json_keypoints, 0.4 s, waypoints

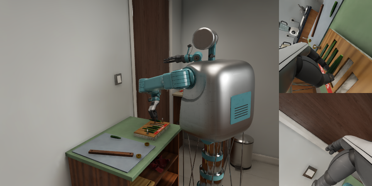R 463 -28 506, 37 93 -3, 90 -37 -23, 96, tips 15 -12 123, 21 106 124, 4 106 125. L 408 134 74, -30 -14 -94, 43 -90 -1, 4, tips 15 -33 125, 15 -61 126, 7 -44 68. Base. Camera -719 957 615, 83 -51 -23, -53 -85 -4
{"right": {"points": [418.2, -139.5, 510.4, 411.0, -6.7, 519.6, 515.4, -49.9, 493.2], "thumb": [15.0, -12.0, 123.1], "index": [21.2, 105.6, 124.3], "middle": [4.0, 106.3, 125.3]}, "left": {"points": [444.4, 150.7, 187.6, 413.0, 123.4, 74.4, 402.7, 145.0, 74.6], "thumb": [14.8, -33.5, 124.6], "index": [15.4, -60.6, 125.7], "middle": [6.6, -44.1, 68.5]}, "base": [0.0, 0.0, 0.000]}

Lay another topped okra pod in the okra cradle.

{"right": {"points": [418.5, -139.4, 510.9, 411.2, -6.6, 520.0, 515.6, -49.8, 493.7]}, "left": {"points": [441.8, 147.1, 186.6, 409.9, 120.8, 73.5, 401.1, 138.8, 73.5], "thumb": [15.7, -39.4, 122.9], "index": [16.8, -55.5, 123.9], "middle": [6.5, -44.0, 68.6]}, "base": [-0.2, -0.1, 0.000]}
